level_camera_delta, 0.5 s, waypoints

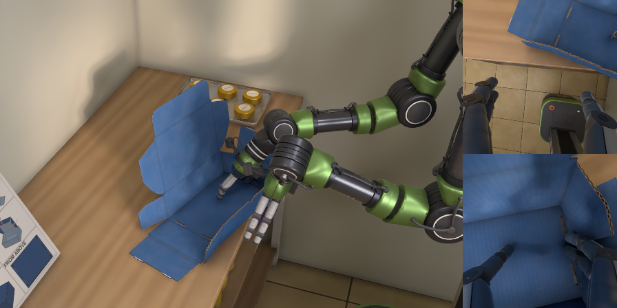R 44 1072 1337, -28 91 31, 66 -5 75, 79, tips 0 -50 145, 12 48 147, -12 45 146. L 103 961 1082, -29 96 -2, 29 10 95, 126, tips 0 75 146, 12 -73 146, -12 -74 147. Base. Camera 1094, 2 59 81, 100 -4 0

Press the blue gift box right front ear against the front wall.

R534507543501480499499t500504500i500500500m500508500 L500500500500500500500t500500500i500500500m500500499 B500500500
